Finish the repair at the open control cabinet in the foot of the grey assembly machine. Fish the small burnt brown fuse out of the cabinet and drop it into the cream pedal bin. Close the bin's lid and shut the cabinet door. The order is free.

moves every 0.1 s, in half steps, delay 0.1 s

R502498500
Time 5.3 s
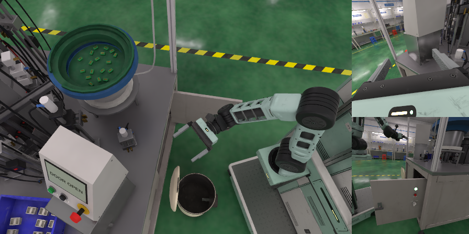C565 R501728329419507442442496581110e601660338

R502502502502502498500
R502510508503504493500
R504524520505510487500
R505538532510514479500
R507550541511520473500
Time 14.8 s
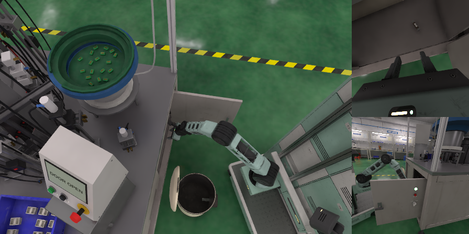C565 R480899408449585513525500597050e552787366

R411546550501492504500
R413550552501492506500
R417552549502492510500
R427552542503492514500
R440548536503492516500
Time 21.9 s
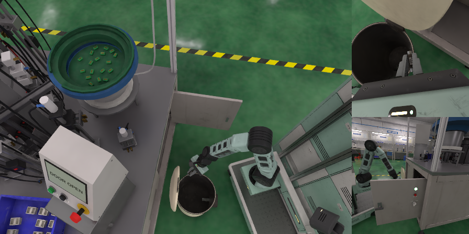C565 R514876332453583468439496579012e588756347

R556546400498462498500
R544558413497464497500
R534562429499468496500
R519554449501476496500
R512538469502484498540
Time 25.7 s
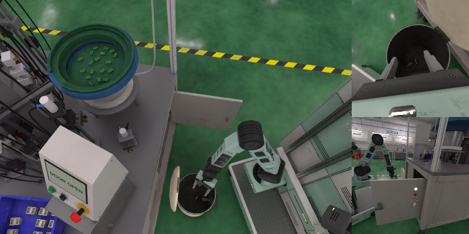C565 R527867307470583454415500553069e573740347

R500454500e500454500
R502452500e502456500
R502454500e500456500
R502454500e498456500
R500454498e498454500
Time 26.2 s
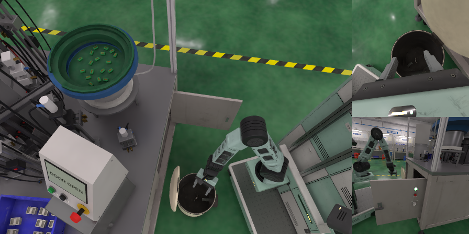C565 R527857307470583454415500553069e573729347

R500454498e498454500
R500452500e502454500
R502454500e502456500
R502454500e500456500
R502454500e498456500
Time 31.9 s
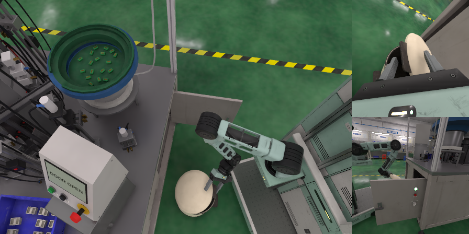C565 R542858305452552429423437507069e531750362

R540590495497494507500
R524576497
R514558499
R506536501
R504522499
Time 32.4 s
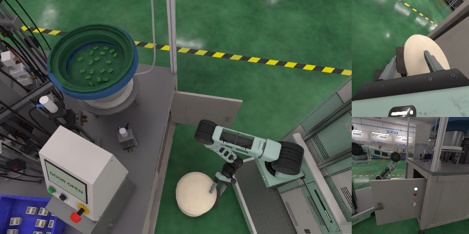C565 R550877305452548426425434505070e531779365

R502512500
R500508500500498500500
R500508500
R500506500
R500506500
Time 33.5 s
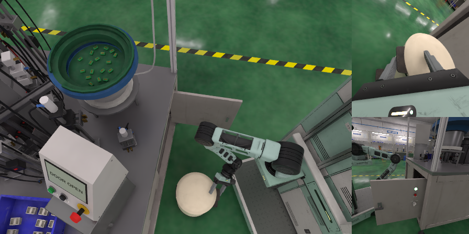C565 R550882305453548426425434505069e532784365

R530484498
R542464495
R542446495
R528442504502502500500
R510448516504504499500
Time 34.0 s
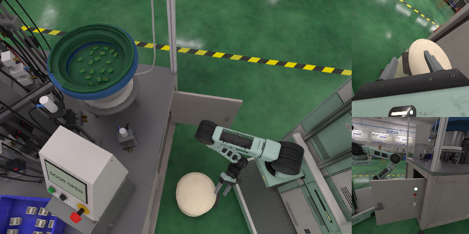C565 R558874304453548426425434504069e532783367

R491462543509508496500
R477472573515512495500
R466474598521516491500
R463470611523520491497
R462464615522524489500
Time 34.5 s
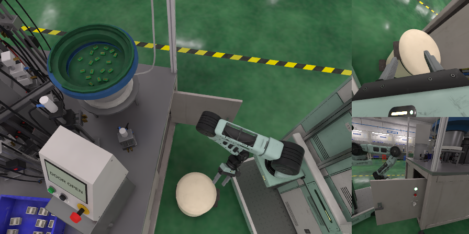C565 R553866320449559437422437504069e533766371

R464460614522526489500
R466454614522526487500
R467448612522528487466
R469444609520528487500
R472440606518528488479
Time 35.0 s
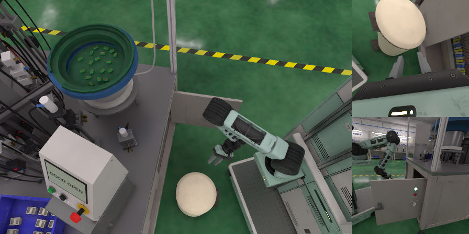C565 R545856346445573459418444510037e539737373

R474438606516530488500
R478434603514530489484
R479432603512530489500
R482430604512530489500
R486428603510530492500
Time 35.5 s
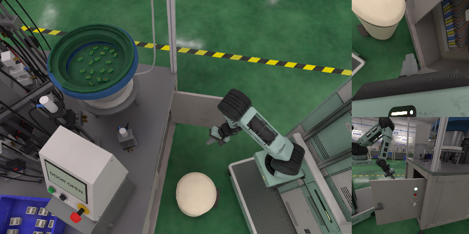C565 R539841372446582483417450524000e552710368

R490428603510530492500
R494428602508530492500
R494426604507530492500
R498428603507530494500
R502428604507530496500
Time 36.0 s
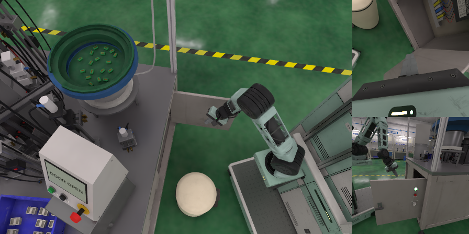C565 R536823398450587502422454542000e567694363

R505432605508530498500
R507434609508530498500
R512440610508530498500
R517446613510530498500
R522462612510530498500
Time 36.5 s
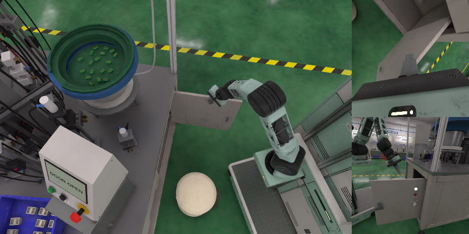C565 R537806428456587522435453559000e575688362

R523482607512528497500
R524508589509524496500
R521534567507518494500
R515560540505512493500
R511574520502508491500
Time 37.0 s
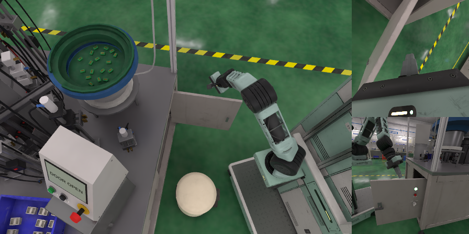C565 R543807450465587536445450567000e571694369

R507568505
R503548497499502496500
R501524496
R499506496500500498500
hold
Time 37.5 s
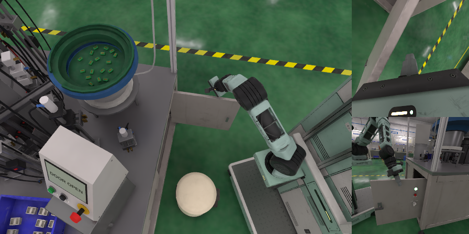C565 R543820451470588537445453569000e566702375

hold
hold
R499500486500498502500
R498502470498496502500
R496502452498494502500
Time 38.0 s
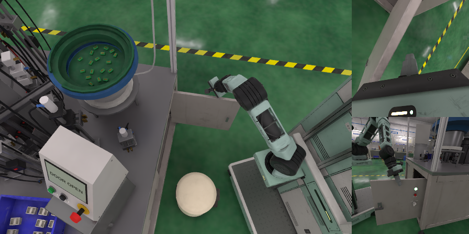C565 R543820450470588536445453569000e566702375

R493498440498492502500
R488498427497490503500
R483498414496488501500
R470498402497486503500
R460500394497484503500
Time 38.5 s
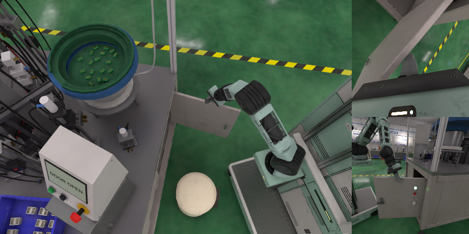C565 R540820433466588532440453565000e566697369

R449502390497482507500
R442502392500478510500
R435504398503476516500
R429508401506472519500
R423512408507472521500
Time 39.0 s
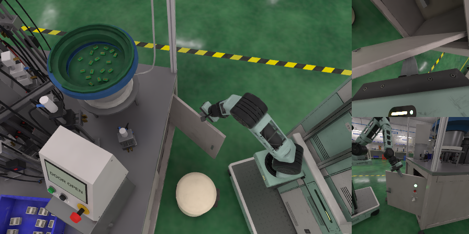C565 R526821407453585525434448554000e561695354

R417518418507472521500
R415532431505474521500
R418548442504476520500
R420564454502478520500
R420572460502478520500
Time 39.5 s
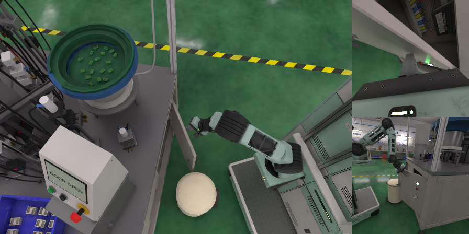C565 R505829389435574516434434536000e546707344

R421574468500478520500
R422570472500480518500
R426564479500482516500
R431556484499484515500
R443538492500488510500
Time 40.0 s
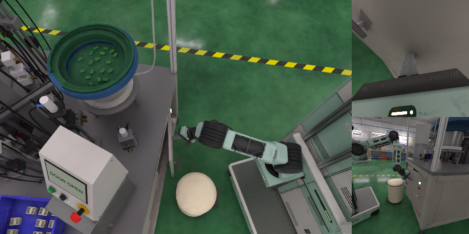C565 R486847382423563504439424524000e532730344

R454518496499494506500
R463504500
R471498500
R480496500
R484496501
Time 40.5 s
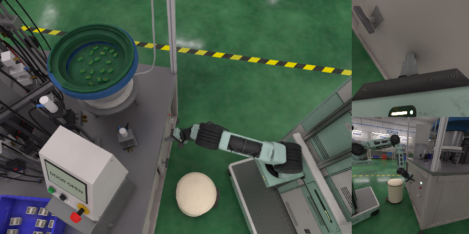C565 R475851381420560500441422523000e529739346

R488498501
R492498502
R492498502
R492496502
R492496500
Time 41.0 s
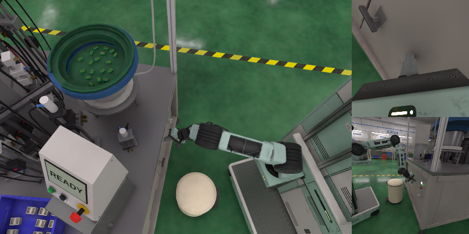C565 R473852382420560500441422523000e529739346

R492496500
hold
hold
R510496498500500500510
R527496494502500498540
R561496489500500492500
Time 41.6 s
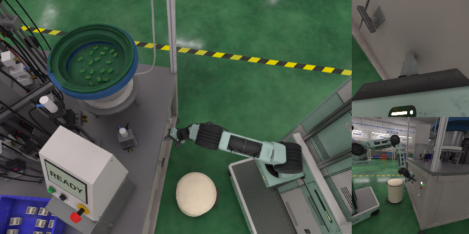C565 R472851382420561500441422523000e529739346

R586496483500500484540
R604494481501500475540
R602492482500500473540
R581492486499500478540
R555494490499500484540
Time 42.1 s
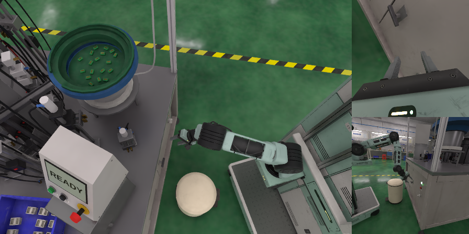C565 R492851378430572501430432522058e532731343

R527498494500498492530
hold
hold
hold
hold
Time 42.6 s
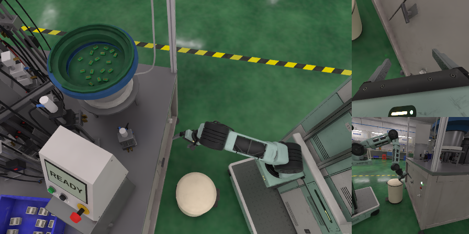C565 R499850377436576500425437522110e533727342

hold
hold
hold
hold
hold
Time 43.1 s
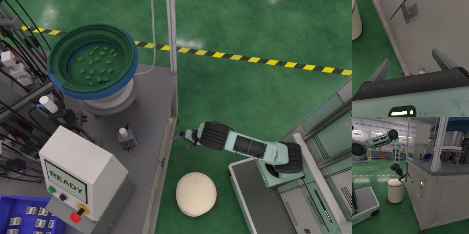C565 R499850377436576500425437522110e533727342

hold
hold
hold
hold
hold
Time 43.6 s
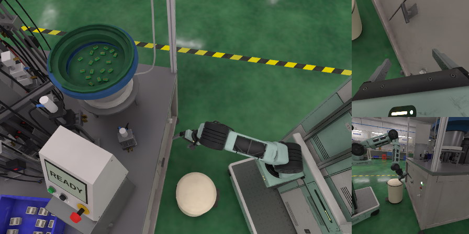C565 R499850377436576500425437522110e533727342

done
